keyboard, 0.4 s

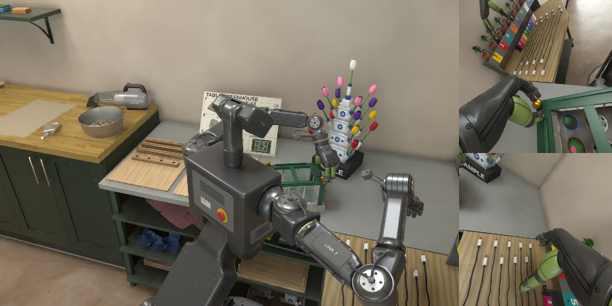R 514 811 900, 0 100 0, 74 0 67, 96, tips 15 -12 123, 21 106 124, 4 106 125, -13 107 122, -28 104 102. L 367 898 1249, 0 100 1, -41 -1 91, 27, tips 15 -26 124, 24 -68 126, 6 -68 125, -10 -41 60, -22 -40 55. Base. Camera 1065, -1 53 85, 100 1 0

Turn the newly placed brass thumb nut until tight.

R> s1 L> s1 q34 x1 ring 0 0 2 little 0 0 1
